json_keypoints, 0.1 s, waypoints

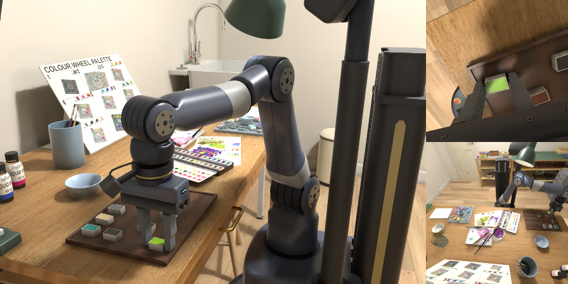R 238 460 25, -1 -1 -100, 100 -7 -1, 37. Base. Camera -57 970 402, 33 -89 -32, -94 -35 -1
{"arm": {"points": [238.8, 461.7, 144.8, 209.5, 462.3, 25.0, 266.4, 458.5, 24.6]}, "base": [0.0, 0.0, 0.000]}

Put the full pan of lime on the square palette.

{"arm": {"points": [238.6, 461.7, 145.8, 209.5, 462.3, 25.9, 266.4, 458.5, 25.7]}, "base": [0.0, 0.1, 0.000]}
